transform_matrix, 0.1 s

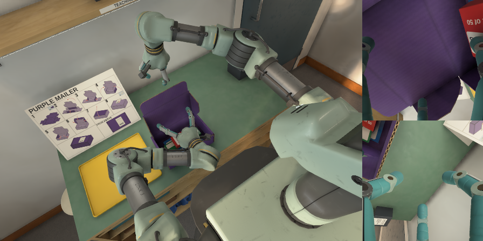R 636 -18 1144, 26 0 -96, 96 1 26, 66, tips 0 -41 147, 36 21 147, -36 21 147. L 507 8 963, 96 -1 -29, -29 0 -96, 142, tips 0 82 147, 71 -41 146, -71 -41 146. Base. Camera 51 164 1670, 54 -21 -82, -53 -84 -13
right matrix: -0.008 0.965 0.262 0.636 1.000 0.008 0.001 -0.018 -0.002 0.262 -0.965 1.144; gripper: 0.066; thumb: 0.000 -0.041 0.147; index: 0.036 0.021 0.147; middle: -0.036 0.021 0.147
left matrix: -0.009 -0.289 0.957 0.507 -1.000 0.000 -0.010 0.008 0.003 -0.957 -0.289 0.963; gripper: 0.142; thumb: 0.000 0.082 0.147; index: 0.071 -0.041 0.146; middle: -0.071 -0.041 0.146
base: 0.000 0.000 0.000

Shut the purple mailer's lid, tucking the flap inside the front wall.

right matrix: 0.009 0.966 0.257 0.600 1.000 -0.008 -0.002 0.007 0.000 0.257 -0.966 1.122; index: 0.036 0.020 0.147
left matrix: -0.009 -0.289 0.957 0.507 -1.000 0.002 -0.009 0.008 0.001 -0.957 -0.289 0.956; index: 0.070 -0.041 0.146; middle: -0.070 -0.041 0.146
